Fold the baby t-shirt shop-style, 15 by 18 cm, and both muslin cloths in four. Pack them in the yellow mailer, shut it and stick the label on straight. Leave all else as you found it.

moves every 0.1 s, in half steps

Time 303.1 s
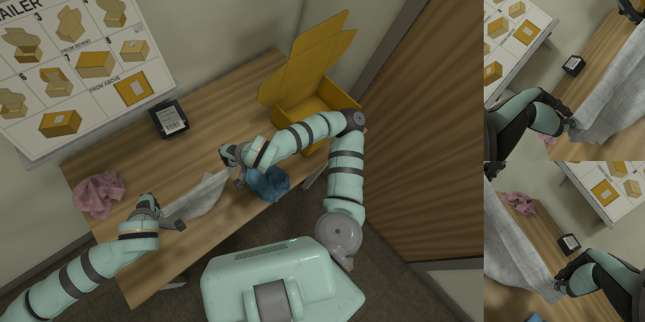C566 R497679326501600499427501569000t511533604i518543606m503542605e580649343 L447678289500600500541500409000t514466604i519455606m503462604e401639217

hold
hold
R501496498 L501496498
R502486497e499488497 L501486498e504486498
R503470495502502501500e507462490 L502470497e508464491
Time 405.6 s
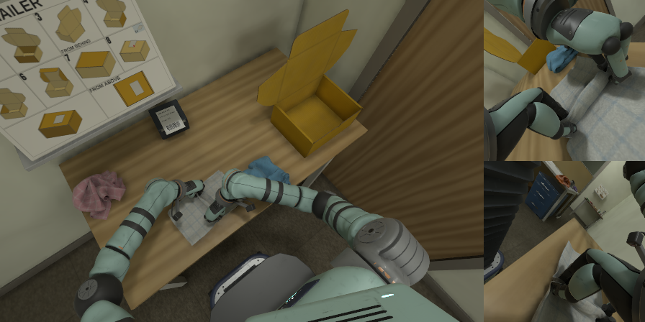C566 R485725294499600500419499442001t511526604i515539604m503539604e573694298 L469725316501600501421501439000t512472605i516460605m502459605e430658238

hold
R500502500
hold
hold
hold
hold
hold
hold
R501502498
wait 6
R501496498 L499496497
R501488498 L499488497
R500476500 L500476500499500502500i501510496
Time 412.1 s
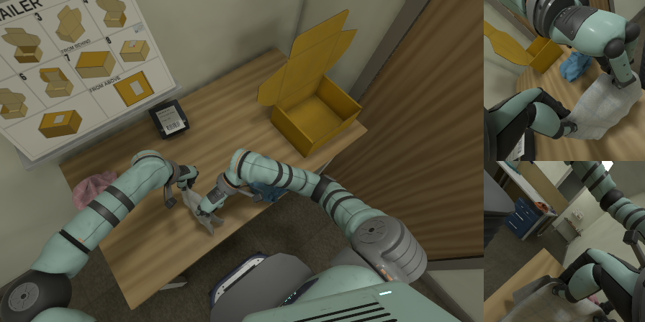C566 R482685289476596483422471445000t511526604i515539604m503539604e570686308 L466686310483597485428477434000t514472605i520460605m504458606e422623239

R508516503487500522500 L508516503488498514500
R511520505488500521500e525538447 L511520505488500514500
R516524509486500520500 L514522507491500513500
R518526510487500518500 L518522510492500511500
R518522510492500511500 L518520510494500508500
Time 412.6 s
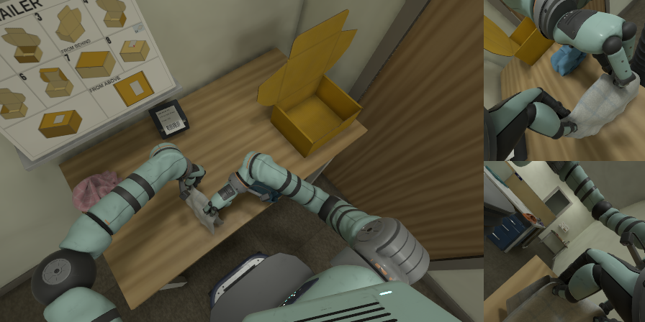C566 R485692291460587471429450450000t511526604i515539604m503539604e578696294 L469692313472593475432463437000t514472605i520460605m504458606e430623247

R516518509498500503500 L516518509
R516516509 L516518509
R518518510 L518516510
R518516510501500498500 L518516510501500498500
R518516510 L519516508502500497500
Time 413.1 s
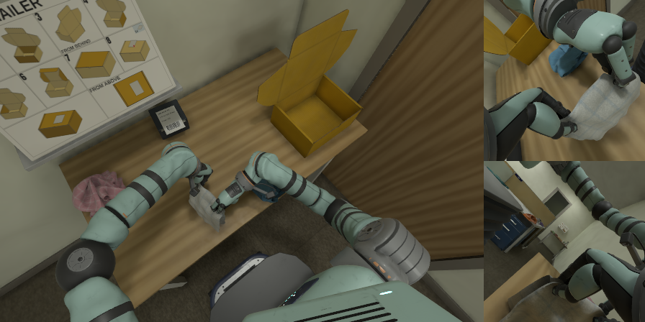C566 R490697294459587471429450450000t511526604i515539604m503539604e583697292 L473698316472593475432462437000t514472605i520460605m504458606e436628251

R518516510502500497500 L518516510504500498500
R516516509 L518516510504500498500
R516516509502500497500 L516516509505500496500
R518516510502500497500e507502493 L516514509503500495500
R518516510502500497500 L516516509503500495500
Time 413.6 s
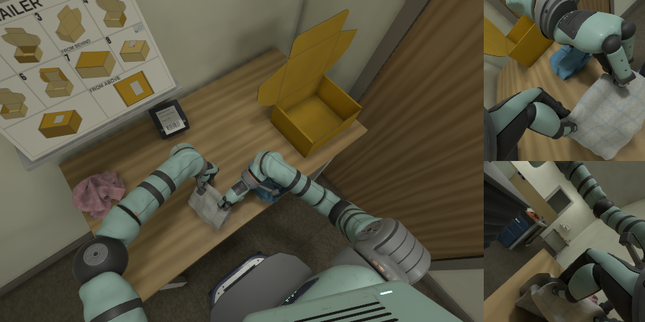C566 R495703298461588472428452449000t511526604i515539604m503539604e587697291 L478703320475594477431466436000t514472605i520460605m504458606e440632253

R516516509502500497500 L517516507
R516516509 L516516509504500498500
R518516510502500497500 L518516510505500496500
R518516510 L516516509505500496500
R516516509502500497500 L516516509505500496500e517514507
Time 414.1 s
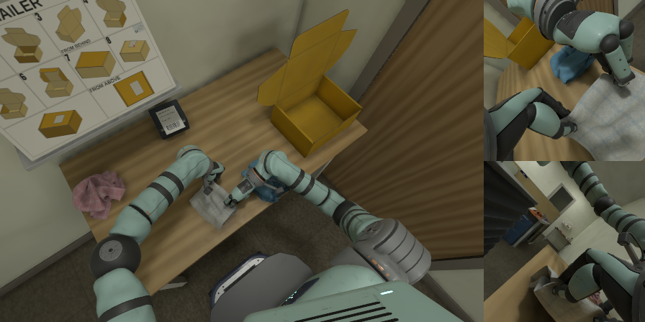C566 R499707301463589473427455448000t511526604i515539604m503539604e590696290 L482708323478596480430470435000t514472605i520460605m504458606e444637255

R516516509503500495500 L516514509505500496500
R518516510503500495500 L518514510
R518516510503500495500 L518516510502500497500
R516514509505500493500 L516516509503500495500
R516514509505500493500 L516516509505500496500
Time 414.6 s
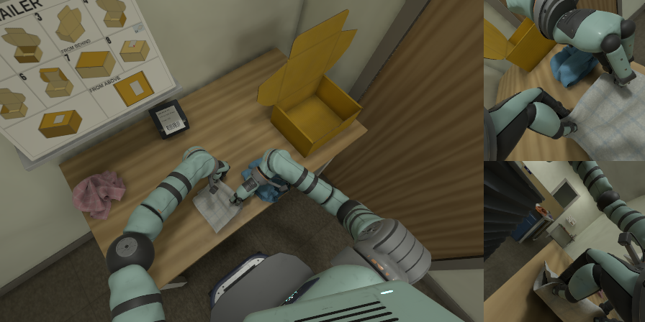C566 R504713304468592476425460447001t511526604i515539604m503539604e593695291 L487713326481597483429475434000t514472605i520460605m504458606e449642257

R516516509503500495500 L516516509504500498500
R518516510503500495500 L518514510504500498500
R518514510505500493500 L518512510503500495500
R516514511506500495500 L519514508503500495500
R516514511505500496500 L518514510504500498500
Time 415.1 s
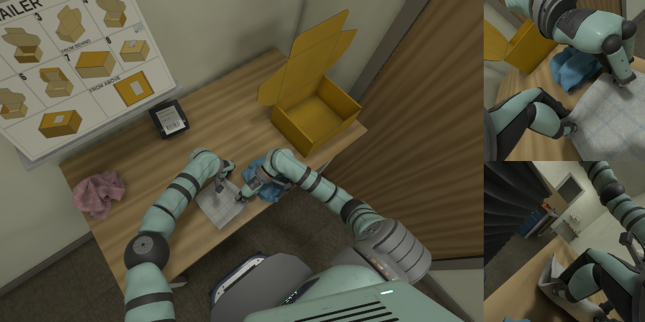C566 R508718308472594480423466446001t511526604i515539604m503539604e596694291 L492718330485598486428479433000t514472605i520460605m504458606e456647258

R518512510503500495500 L518512510504500498500
R518512510503500495500e503500499 L519512508504500498500
R514510507503500495500e501500498 L514510507504500498500
R509504504e502498501 L509506504
R504500501501500498500 L506500499501500498500
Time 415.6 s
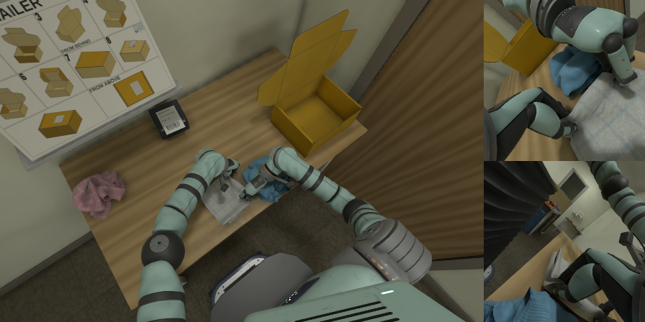C566 R513721311476595483422470445001t511526604i515539604m503539604e597694291 L496722333486598488428482433000t514472605i520460605m504458606e463650259

hold
hold
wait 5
Rt503513496i502492496m500499499 L499494497t500484495i497507497m500505497
R501494498501500498500t502506498i503502500m500507501 L501492496t500494498i498498500m499496499
R503492499t502497500i502515501m500516501 L504490498t499504499i499486501m499487499
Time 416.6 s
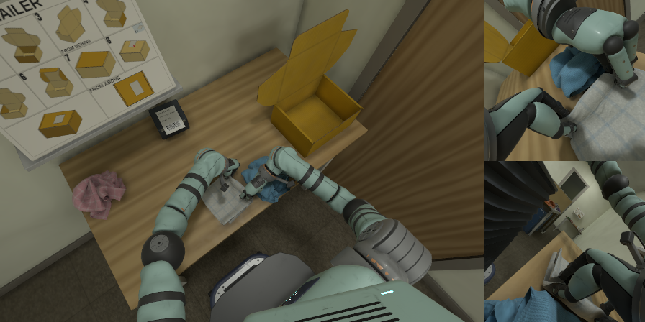C566 R513721311476596483422471445001t512527604i517540605m503541605e597694291 L497721333487598488428482433001t513472605i518460605m504458606e463650259

R504490501501500498500t500493500i500519501 L504490498t500508500i500482501m499485500
R504490501502500497500t500491501i500519500m500514500 L504490498t500510500i500481499m500485500
R503490499t500494500i500510500 L506488499t500507500i500489499m500492500
R502490501501500498500i500503500m500504500 L506488499501502498500t500503500
R503490502501500498500 L504490498
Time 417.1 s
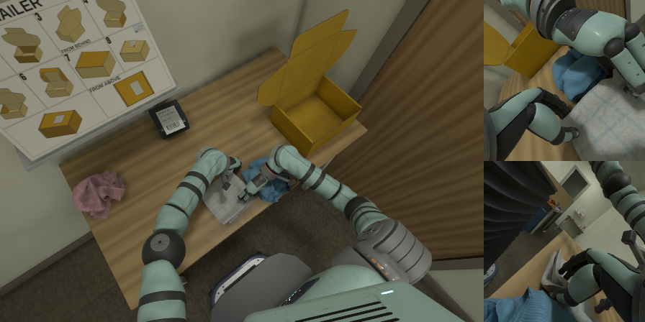C566 R514720312478596484421473444026t513520604i518560605m503558605e598693293 L498720334487598488428482433027t513480605i518441605m503441605e464649259

R503492499 L502492497i500501500
R503494499501500498500 L502492497
hold
hold
hold
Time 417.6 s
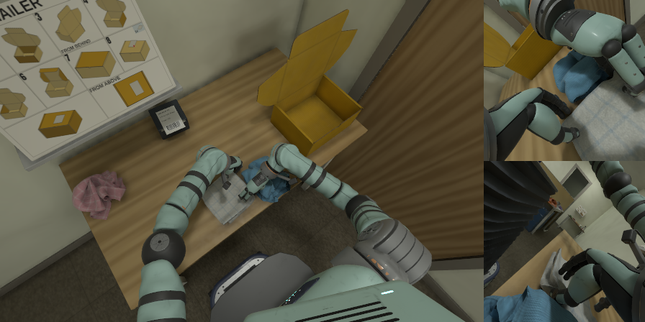C566 R515719313479597485421474444027t513519604i518559605m503559605e599692294 L498719334487599489427483433027t513481605i518441605m503441605e464649259

R499482497501502498500t500497500i500503500m500503500 L501482496500498500500t500502500i500497500m500497500
R499466497502504497500t500494500i500506500m500507500 L501466498501496498500t500506500i500493500m500494500
R498454496503506495500 L499454497502496497500
R498448496505510493500e506486519 L498448496503492495500
R497450498505518493500e505488513 L491450492505486496500e458460498
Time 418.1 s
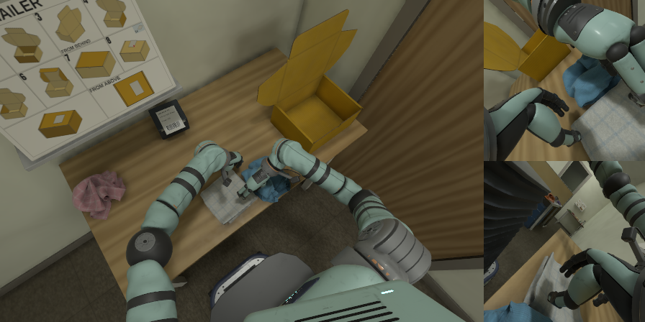C566 R515710313482598488417479448038t513514604i518565605m503565605e601689297 L499710334490599490430485430038t513486605i518435605m503435605e457644259

R497456501503524492500e508490510 L484456484506482495500e450458492
R496460502503528492500 L473460476506482495500
R495464504503528492500 L463462469506480495500
R493466507503528492500 L455466464505480496500
R493468507503528492500 L451468461503480495500
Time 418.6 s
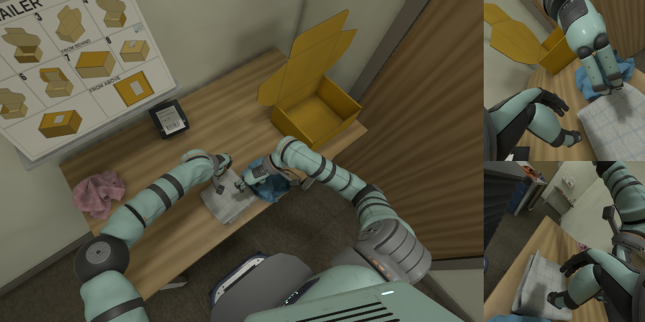C566 R513700315488599495405487470039t513514604i518565605m503566605e602686301 L491700328495600495443493418039t513486605i518435605m503435605e440631254

R493470507501528491500 L450470460505480493500
R492472509501528491500 L448472459505480496500
R490474510502528494500e487492518 L451474461505480496500
R492474509502528494500e484494516 L456476462505480496500
R492478509502528494500 L461478465502478497500
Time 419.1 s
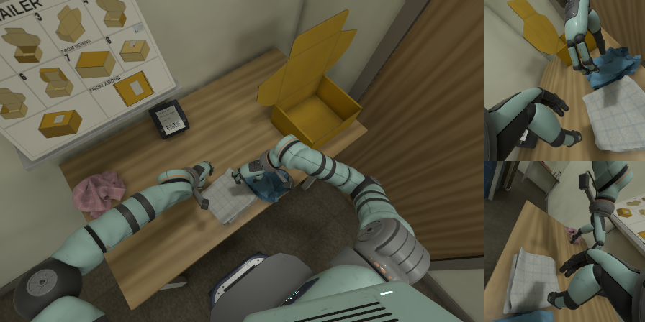C566 R511693318495600500400495499039t513514604i518565605m503566605e600682306 L477692317500600500462500407039t513487605i518435605m503435605e425623242

R490478510501530496500 L464478468500476500500
R489480512499530497500 L466480469499476502500
R489480512499528497500 L466480469500476500500e479478474
R489480512499528497500 L467482467498476499500
R488482514501530498500 L468484468498476499500
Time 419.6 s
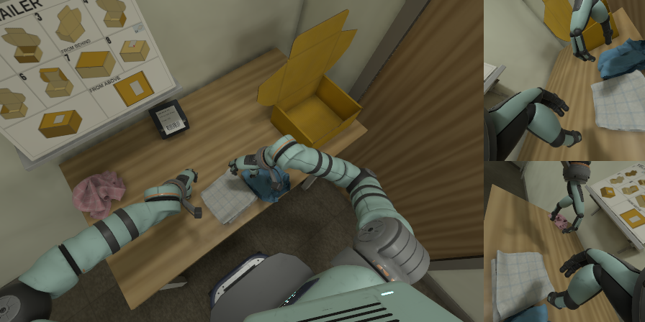C566 R508688322498600500404498527039t513514604i518565605m503566605e596679311 L467688309500600500485500401039t513487605i518435605m503435605e418618233

R487484515501530498500 L468484468500476500500
R487486515499528497500 L470486469499476502500
R489488512499522497500e476496513 L477490474499480502500
R493490507501516498500e480500508 L484492481500486500500
R498494503500510500500 L492494490
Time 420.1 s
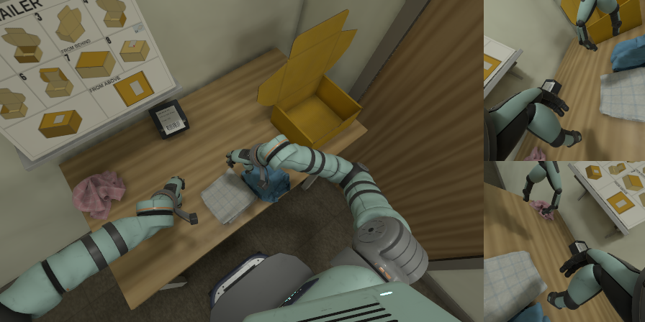C566 R505685326500600500412500547039t513514604i518565605m503566605e591677315 L461685302500600500503500400039t513487605i518435605m503435605e414616227

hold
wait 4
L501498498
hold
hold
L499498497
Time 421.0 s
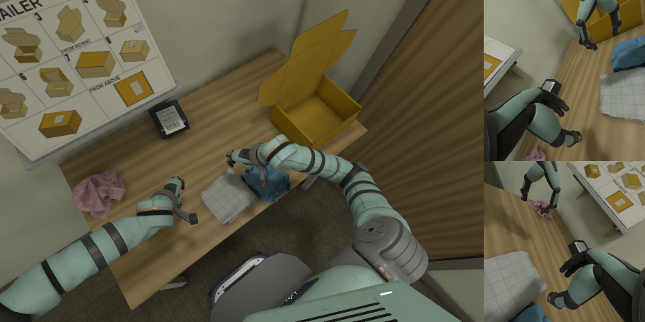C566 R505685326500600500412500548039t513514604i518565605m503566605e591677315 L461685302500600500503500400039t513487605i518435605m503435605e414615227

B500508500
B500522500
B500537499
B500548499
B500555500
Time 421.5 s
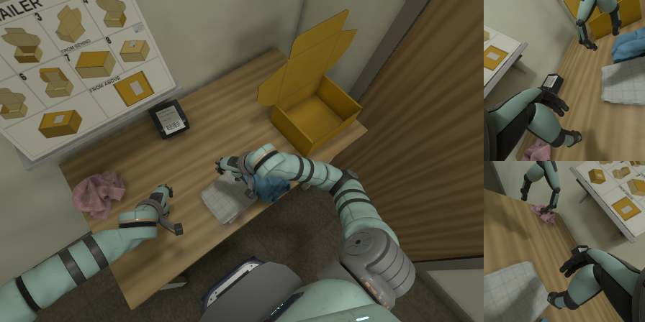C566 R494686318499600500412500548039t513514604i518565605m503566605e578677306 L450686294500600500502500400039t513487605i518435605m503435605e402616217

R496496495 B500555500
B500550500
B500541500
B500528500
B500512500
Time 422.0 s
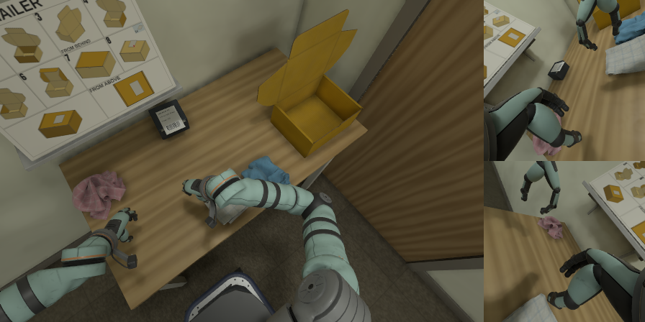C566 R474685302500600500412500548039t513514604i518565605m503566605e560677291 L430686279501600500502500400039t513487605i518435605m503435605e383616204

hold
hold
hold
hold
hold
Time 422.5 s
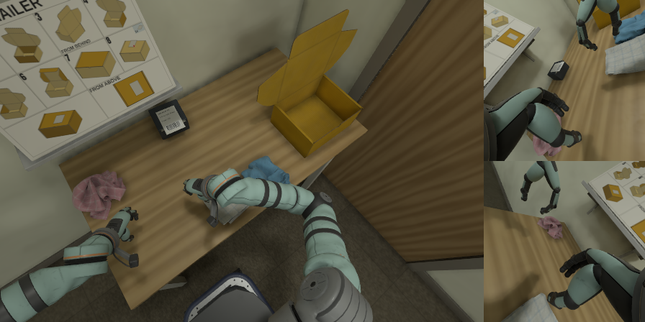C566 R474686303499600500412500548039t513514604i518565605m503566605e559677291 L430686279500600500502500400039t513487605i518435605m503435605e383616203

hold
hold
hold
R492498502 L494498501500498500500
R475500505 L481500499500494500500
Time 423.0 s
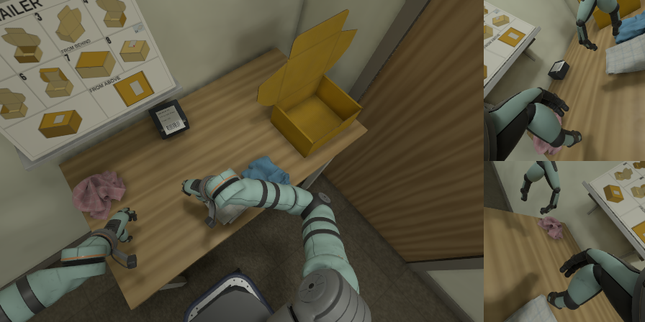C566 R473686302500600500412500548039t513514604i518565605m503566605e558677291 L429686279500600500503500400039t513487605i518435605m503435605e383616203

R457502506 L468502500500492500500
R447500507 L460502501500490500500
R444500510 L458502505500488500500
R444502510 L459502503502488501500
R446502511 L461502504502488501500
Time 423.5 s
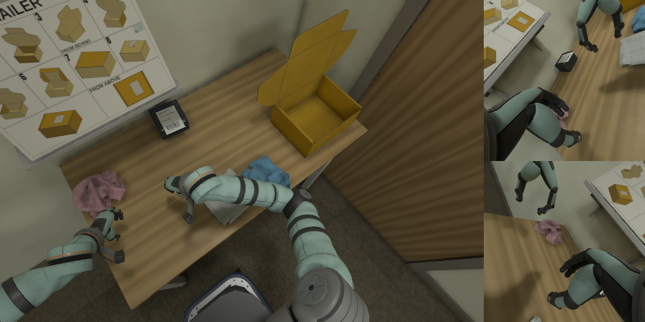C566 R459687305500600500412500548039t513514604i518565605m503566605e545677293 L418687280500600500513500401039t513487605i518435605m503435605e381617199

R447502510 L461502504500488500500
R445502508 L460502501500490500500
R446502511 L459504503500490500500
R446502511 L461504504500488500500
R444502510 L461502504501488503500
